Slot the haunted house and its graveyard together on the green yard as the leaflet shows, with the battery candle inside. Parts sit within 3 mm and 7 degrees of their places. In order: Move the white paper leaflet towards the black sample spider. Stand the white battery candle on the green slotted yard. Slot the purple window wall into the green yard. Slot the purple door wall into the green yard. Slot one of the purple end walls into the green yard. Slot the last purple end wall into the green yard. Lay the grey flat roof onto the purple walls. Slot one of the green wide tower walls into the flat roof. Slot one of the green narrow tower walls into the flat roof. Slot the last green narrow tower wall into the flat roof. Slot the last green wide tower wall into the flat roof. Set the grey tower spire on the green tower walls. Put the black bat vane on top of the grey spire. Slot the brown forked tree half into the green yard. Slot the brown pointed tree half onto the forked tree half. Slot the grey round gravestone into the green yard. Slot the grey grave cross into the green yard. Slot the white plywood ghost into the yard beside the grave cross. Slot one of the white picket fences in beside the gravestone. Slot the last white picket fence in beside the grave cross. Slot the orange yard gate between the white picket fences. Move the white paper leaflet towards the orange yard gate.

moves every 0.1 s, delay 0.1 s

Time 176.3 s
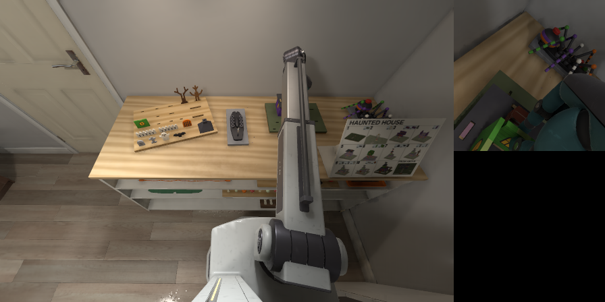C557 R597658449493600499600507499000t521538623i521555621m505529574r492526570l483529563e569607421 E500557

hold
R500501500
hold
Rt503491500i500506501
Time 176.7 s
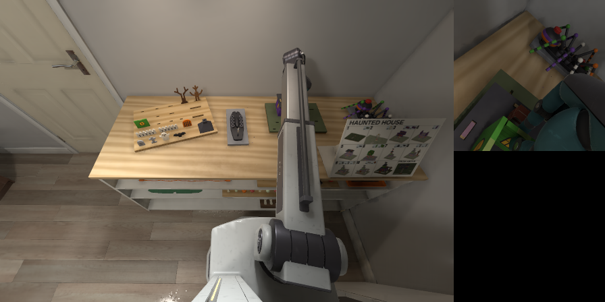C557 R597659449493600499600507499000t521538623i521555621m505529574r492526570l483529563e569607421 E500557

Rt506488499i499505501
Rt508488499i499505501
Rt501488499i499505500
Rt496496500i500505500
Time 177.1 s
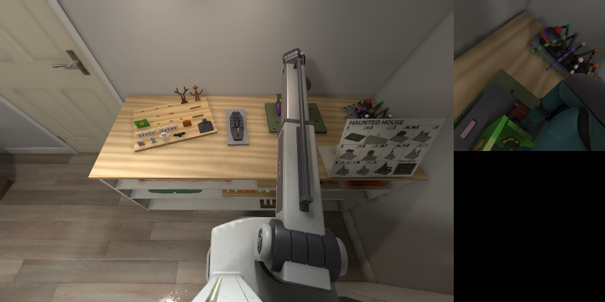C557 R597659449493600499600507499003t528527622i521560622m505529574r492526570l483529563e569607421 E500557

Rt494500501i500506501
Rt496503500i501506501
Rt498503500
hold
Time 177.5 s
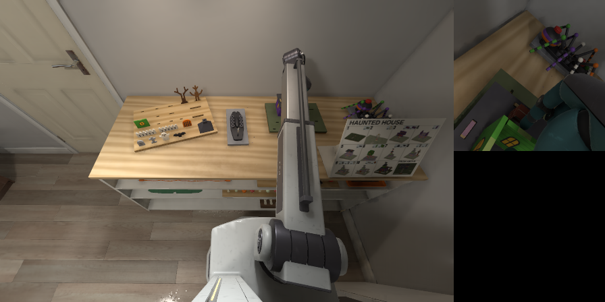C557 R597659449493600499600507499008t522525622i521567623m505529574r492526570l483529563e569607421 E500557

Ri500501500
hold
hold
R500488500
R497476500500499500500
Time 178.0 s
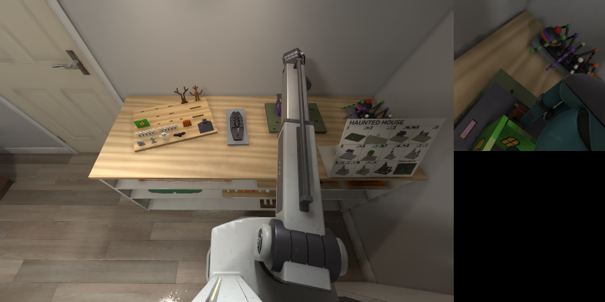C557 R597658449493600499600507499007t522527622i521569623m505529574r492526570l483529563e569606421 E500557

R482473497501495500500
R465480495501491500500
R451490493502488499500
R446499492502487500500
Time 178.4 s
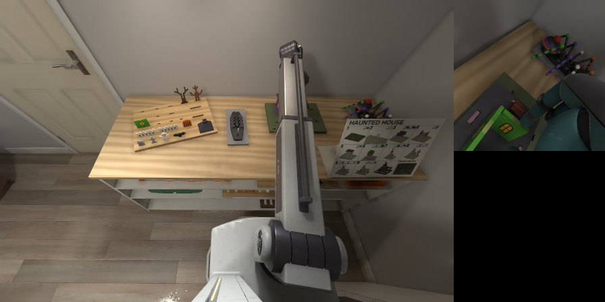C557 R584649447494600500599506510007t522527622i521569623m505529574r492526570l483529563e558599416 E500557

R444504491502487500500
R443505492502486500500
R443505492502486501500
R444504492503486501500
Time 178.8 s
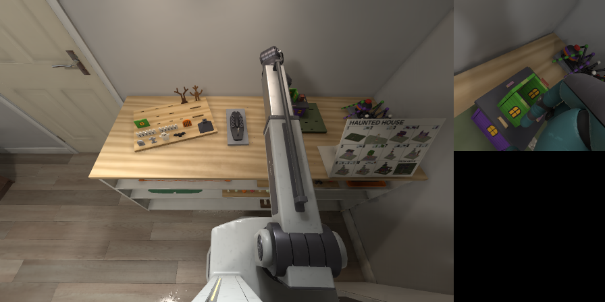C557 R560651443494600502595505530007t522527622i521569623m505529574r492526570l483529563e539601406 E500557

R444504492503486501500
R443504492502486501500
R444505492502486502500
R444505492502486502500
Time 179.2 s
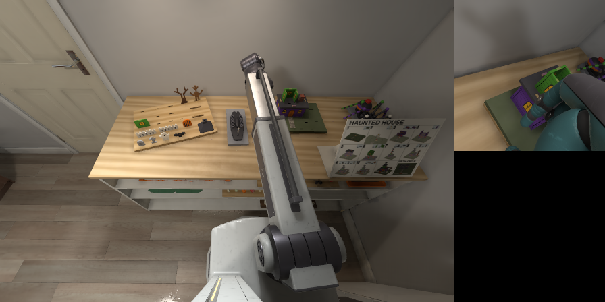C557 R537652440493600505587504548007t522527622i521569623m505529574r492526570l483529563e522603397 E500557

R444504492502486502500
R443504492502486502500
R444504492502486502500
R444504492502485502500
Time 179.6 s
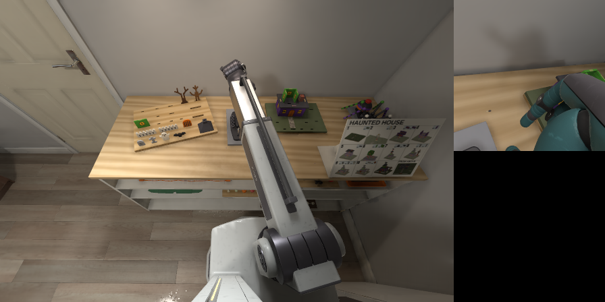C557 R513654436490599506576504565007t522527622i521569623m505529574r492526570l483529563e507605389 E500557

R445504492502486502500
R444504492502486502500
R444504493502486502500
R445504493502486502500
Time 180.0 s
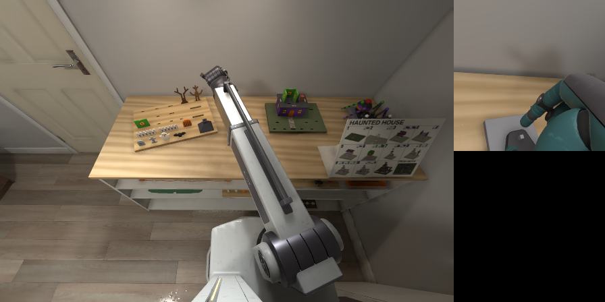C557 R489656433487599506561503579007t522527622i521569623m505529574r492526570l483529563e492606383 E500557

R445504492502486503500
R444504492502486503500
R445504492501486503500
R445504493501486503500
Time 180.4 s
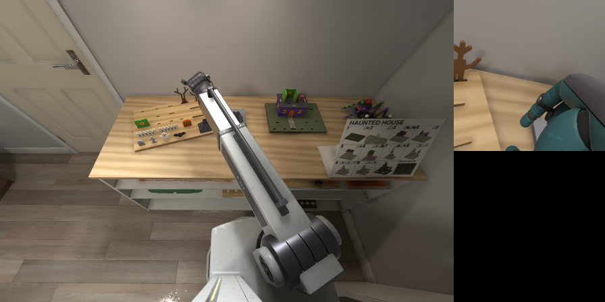C557 R465658429483598506544502590007t522527622i521569623m505529574r492526570l483529563e478608378 E500557

R445504493501486503500
R445504493501486503500
R445504493501486503500
R445503493501486503500
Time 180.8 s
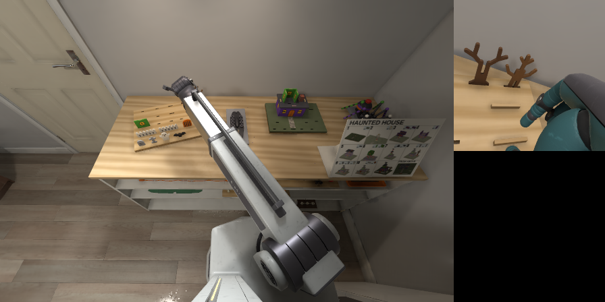C557 R442660426479598503525502597007t522527622i521569623m505529574r492526570l483529563e464610376 E500557

R444504493501486503500
R444504493501485503500
R445504493501486503500
R445503493500486504500
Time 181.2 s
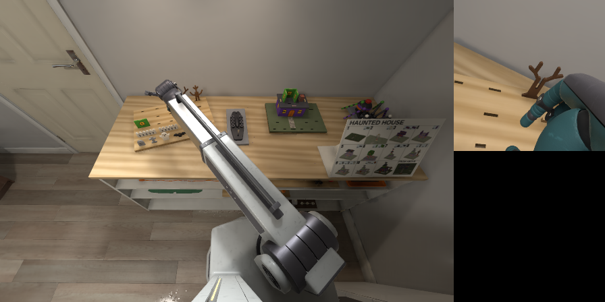C557 R418661422476597500505501600007t522527622i521569623m505529574r492526570l483529563e449612375 E500557

R445503493500486504500
R445503494500486503500
R444504494500486503500
R445505494500486503500
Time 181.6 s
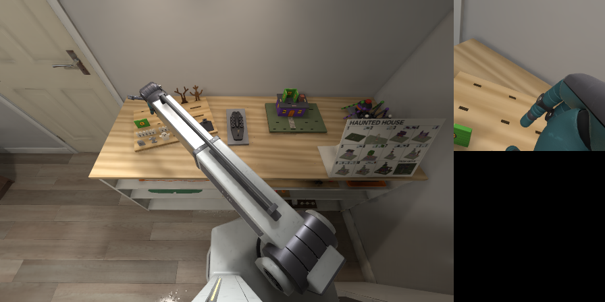C557 R394663419473596495485501599007t522527622i521569623m505529574r492526570l483529563e434614377 E500557

R452511495500488503500
R461517496500490503500
R475521498500493503500
R489520500
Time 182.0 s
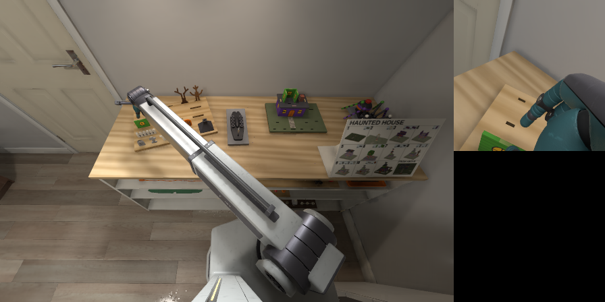C557 R377669416471595491470500595007t522527622i521569623m505529574r492526570l483529563e422620379 E500557

R499516501
R501509501
R502504501500500500500
hold
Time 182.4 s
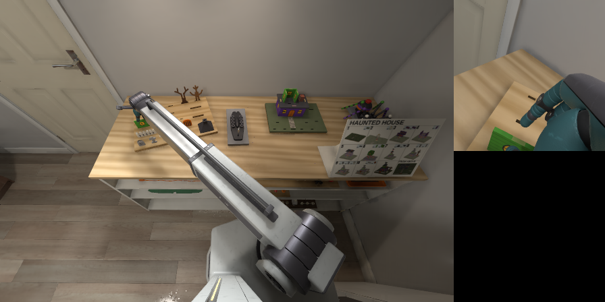C557 R377674416471595491470500595007t522527622i521569623m505529574r492526570l483529563e422625379 E500557

R501500501
hold
R501501501
R502508503
R502515505
R501517505
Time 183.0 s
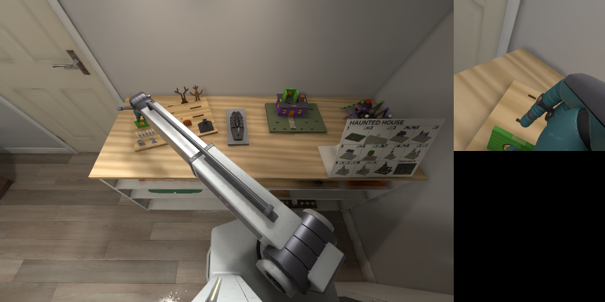C557 R377677417471595491470500595007t522527622i521569623m505529574r492526570l483529563e422628380 E500557

R501515502
R501509501
hold
hold
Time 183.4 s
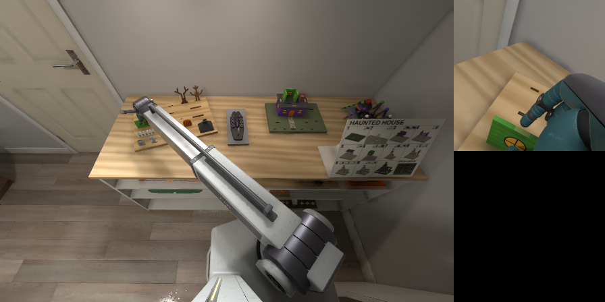C557 R377682417471595491470500595007t522527622i521569623m505529574r492526570l483529563e422631380 E500557

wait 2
Rt499507500i500495500
Rt499512500i501495500
Ri501495499
Ri500494499
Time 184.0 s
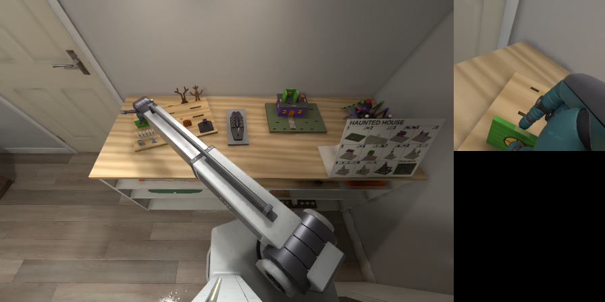C557 R377682417471595491470500595000t521537622i522564623m505529574r492526570l483529563e422631380 E500557

hold
Ri499495499
Ri499495499
Ri500494499
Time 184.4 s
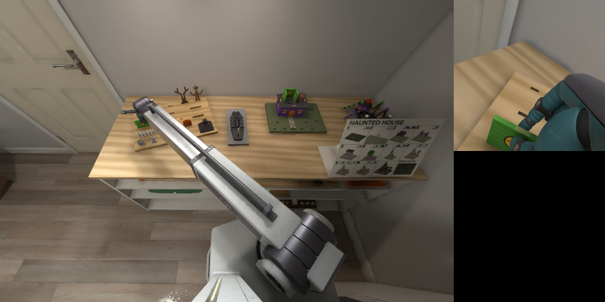C557 R377682417471595491470500595000t521538622i521558622m505529574r492526570l483529563e422631380 E500557

Rt500501500
Rt500502500i500493498
Rt500504500i499489496
Rt501506499i499491497
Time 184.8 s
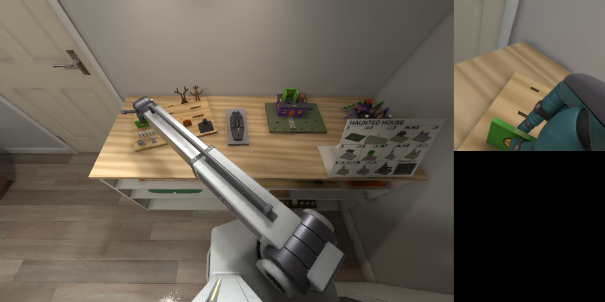C557 R377682417471595491470500595000t520536623i521554621m505529574r492526570l483529563e422631380 E500557

R501499500t501509498i499491497
R501495500t502512496
R501490500
R501481501
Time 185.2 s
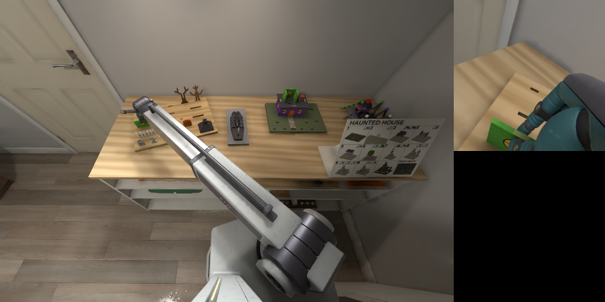C557 R377680417471595491470500595000t521537624i521553620m505529574r492526570l483529563e422630380 E500557

R505473501
R519470502500501500500t500504498i500503501
R534473503t500506496i500505501
R548481505500502501500t500508495i500505501
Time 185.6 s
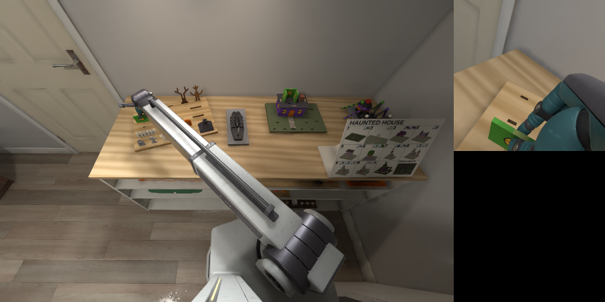C557 R384669418471595491471500596000t521538623i521556621m505529574r492526570l483529563e428620380 E500557

R555490506t500509494i500504500
R558494506500502500500t501507496i500500499
R559494506t502503500i500497499
R558495506500502500500
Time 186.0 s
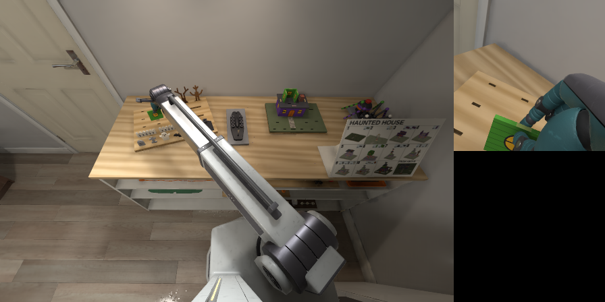C557 R407665420470595492473499596000t521543619i521561622m505529574r492526570l483529563e449617379 E500557

R559495506
R558495506499502499500
R558495506499502499500
R558495506500502499500
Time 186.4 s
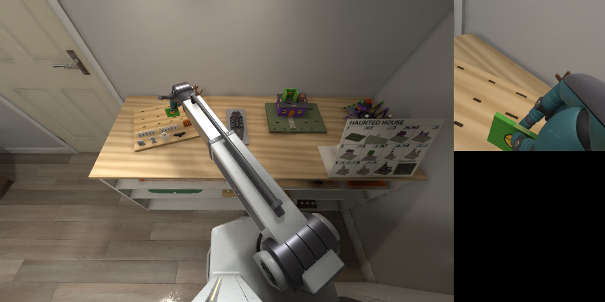C557 R431663423470595493476500597000t522542621i521561622m505529574r492526570l483529563e470616379 E500557

R558495506
R558495506500501500500
R559495506500502500500
R559495506
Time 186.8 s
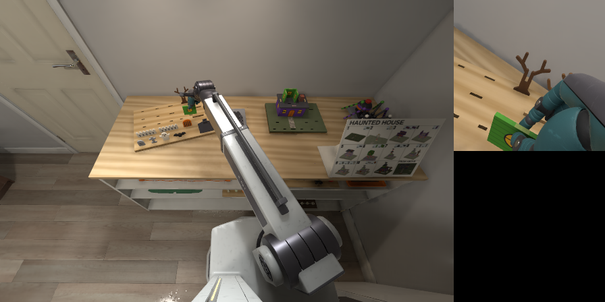C557 R455661425469595494478499598000t522542621i521561622m505529574r492526570l483529563e491614379 E500557

R558495505500502499500
R558495506500502499500
R558495506500502500500
R558495506500502500500
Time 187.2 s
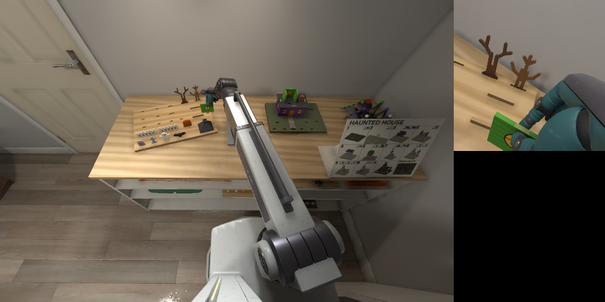C557 R479659427469595495480499598000t522542621i521561622m505529574r492526570l483529563e510612380 E500557

R558494506
R558494506500502499500
R558495506
R559495506500502500500
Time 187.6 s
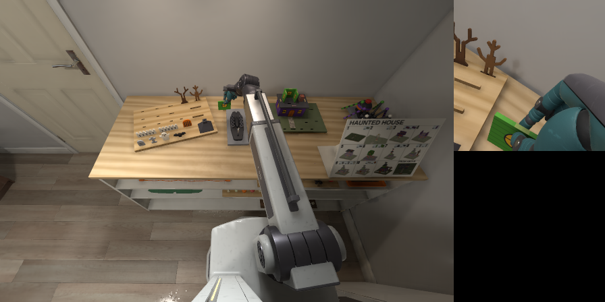C557 R502657430469595496483499598000t522542621i521561622m505529574r492526570l483529563e529611380 E500557

R559495506500502500500
R559495506500502499500
R558495505500502499500
R558495506500502499500
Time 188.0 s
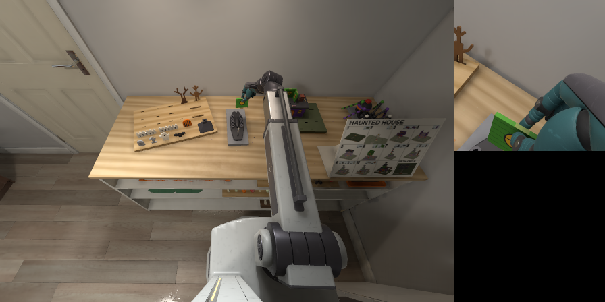C557 R526655432469595497486498599000t522542621i521561622m505529574r492526570l483529563e549609382 E500557

R558495506500502500500
R558495506500502500500
R558495505
R557495506500502499500
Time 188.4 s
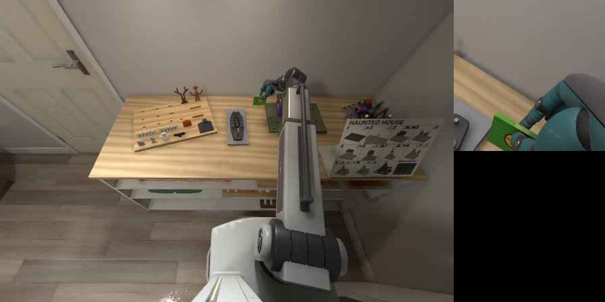C557 R550652434469595498488498599000t522542621i521561622m505529574r492526570l483529563e569607384 E500557

R558495506500502499500
R558495506500502499500
R557495505500502500500
R554495505500502500500
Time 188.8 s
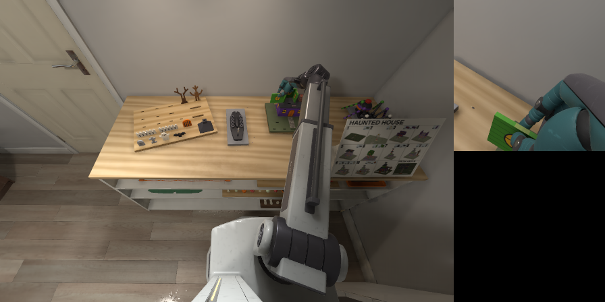C557 R574650436469595499491498600000t522542621i521561622m505529574r492526570l483529563e588605386 E500557

R549497505
R536502504500501499500
R521508502
R509510501
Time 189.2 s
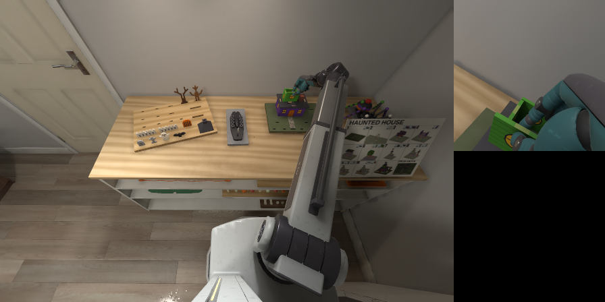C557 R588655439469595499491498600000t522542621i521561622m505529574r492526570l483529563e600610389 E500557

R503509501
R500505501
hold
hold
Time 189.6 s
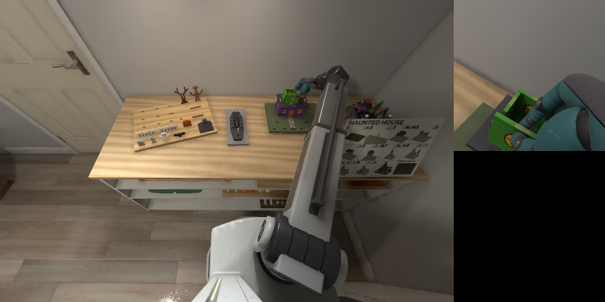C557 R590653438469595499492498600000t522542621i521561622m505529574r492526570l483529563e602608388 E500557

R500500500
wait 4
R500503506500501501500
R500505512
R500505514500500501500
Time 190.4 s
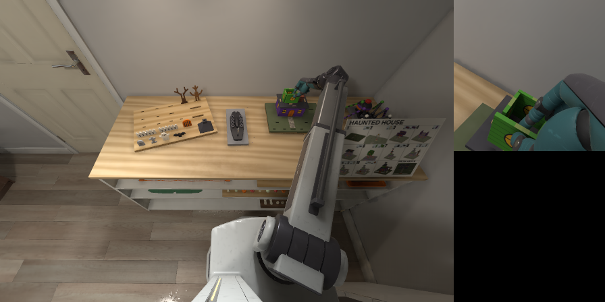C557 R590654439469595500493498600000t522542621i521561622m505529574r492526570l483529563e602608389 E500557

R500504512
R500503507
R500503503
R501505501
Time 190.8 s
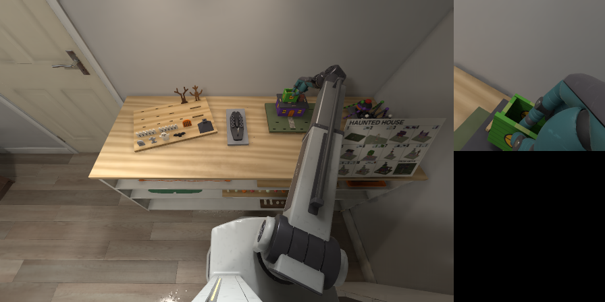C557 R590656443468595499492498600000t522542621i521561622m505529574r492526570l483529563e603610393 E500557

R501508500
R500509500
R500508500
R500505500
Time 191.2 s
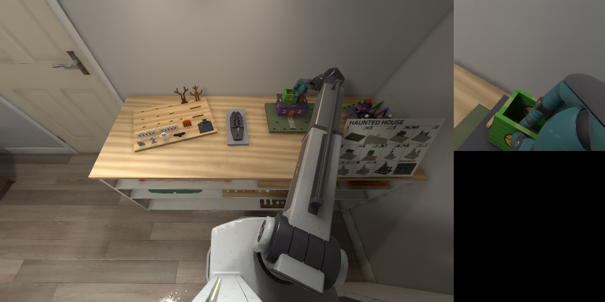C557 R590659443468595500493498600000t522542621i521560622m505529574r492526570l483529563e603613393 E500557

hold
hold
hold
Rt502484501i500505500
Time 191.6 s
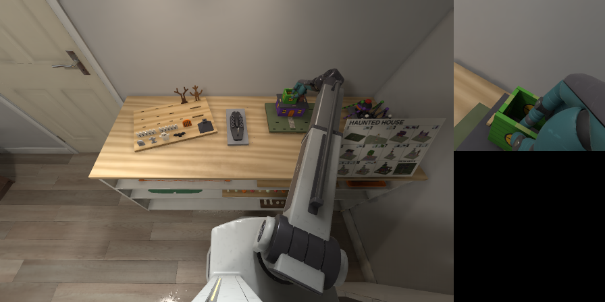C557 R590660443468595500493498600000t522542621i521560622m505529574r492526570l483529563e603613393 E500557

Rt506483501i499505500
Rt507481501i498505500
R500500501t499483500i499505500
Rt495491500i500507500
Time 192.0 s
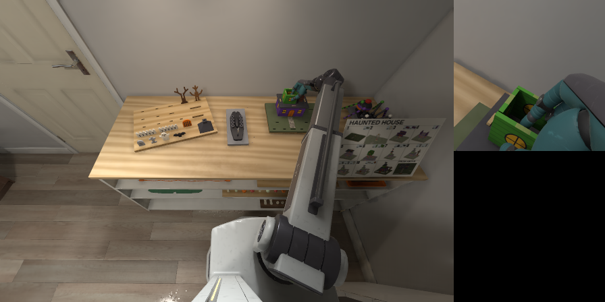C557 R590660443468595500493498600011t528522622i520566622m505529574r492526570l483529563e603613393 E500557

Rt494497500i501509501
Ri501508501
hold
Rt499501500
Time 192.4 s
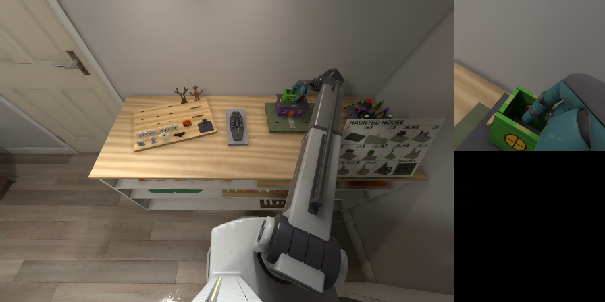C557 R590660443468595500493498600019t522518622i521576623m505529574r492526570l483529563e603613393 E500557

hold
hold
R500488500
R497477500
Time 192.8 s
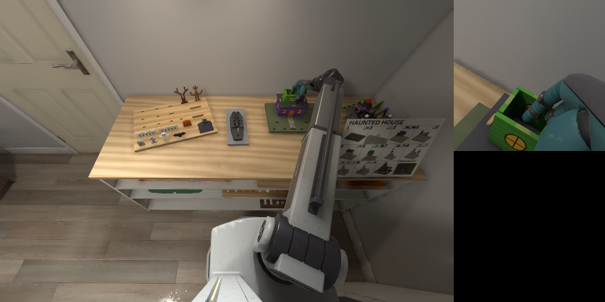C557 R590660443468595500493498600019t522519622i521576623m505529574r492526570l483529563e603613393 E500557

R485474497500499499500
R470481494500498498500
R456493491500498497500
R448504490500497497500
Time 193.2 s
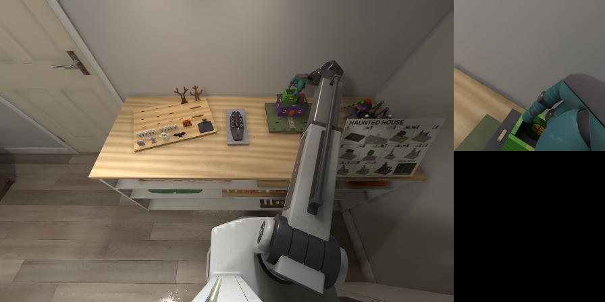C557 R578655442471596499490498599019t522519622i521576623m505529574r492526570l483529563e591609392 E500557

R444509489500497496500
R444510489500497496500
R444510489500497496500
R444509489500497496500
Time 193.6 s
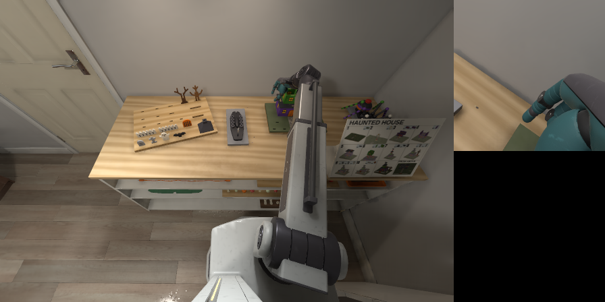C557 R557654436477597498486498599019t522519622i521576623m505529574r492526570l483529563e571607386 E500557

R445509489500497496500
R445509489500497496500
R445509489500497497500
R445509489501497497500
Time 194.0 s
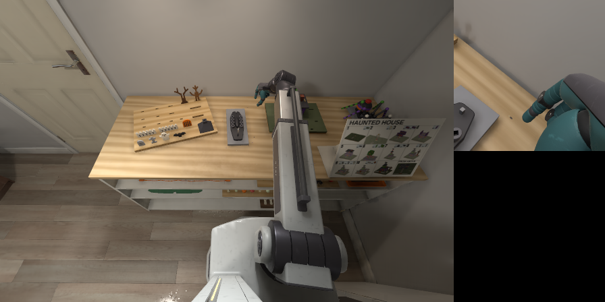C557 R534658431483599498482499598019t522519622i521576623m505529574r492526570l483529563e550610381 E500557

R445509489501497496500
R445509489500496496500
R445510489500496497500
R445510489501497497500
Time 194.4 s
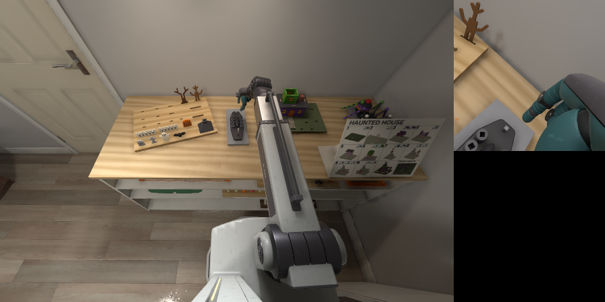C557 R514661427488599498478499598019t522519622i521576623m505529574r492526570l483529563e535612378 E500557

R445509489501497496500
R445508489501497496500
R445509489500497497500
R446509489500497497500
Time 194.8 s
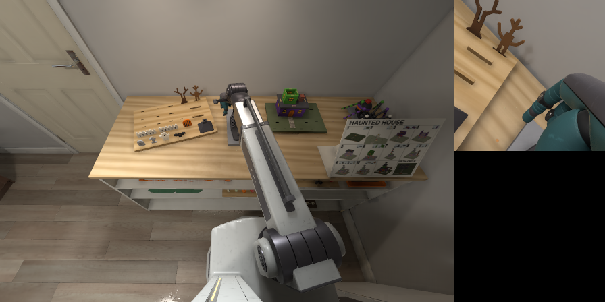C557 R488666421495600499473500596019t522519622i521576623m505529574r492526570l483529563e509615373 E500557

R449509490501497497500
R456509491501498497500
R469511493500498498500
R483512496
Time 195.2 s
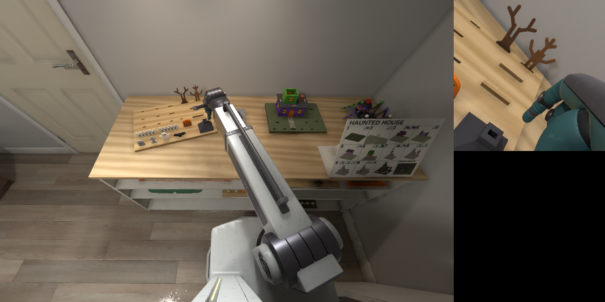C557 R470670417500600500470500595019t522519622i521576623m505529574r492526570l483529563e493618370 E500557

R493512499
R499509500
R501505501
hold
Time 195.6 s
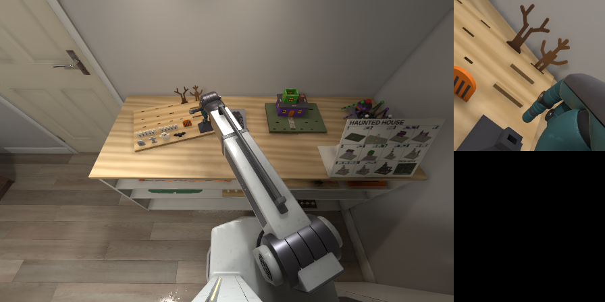C557 R468674417500600500470500595019t522519622i521576623m505529574r492526570l483529563e491621370 E500557

hold
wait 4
R502499501
hold
hold
